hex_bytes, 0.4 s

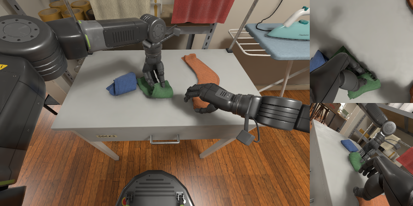R 141 377 254, -34 89 30, -67 -45 58, 40, tips 15 19 125, 21 74 125, 4 75 125, -13 75 122, -27 77 109. L 30 397 375, 35 74 -58, 38 -67 -63, 2, tips 13 -35 125, 21 -51 126, 5 -53 126, -13 -49 122, -28 -49 110. Base. Head 0 46. Camera 1251, 0 82 57, 100 0 0

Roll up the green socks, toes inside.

8027FE7FB8008008009438008008008008008008008008008008008008008008007DA7C6787B577FF8039C37C7AA88DC8185F28707FA67983D8076CC7FE8066C7802800800800800800
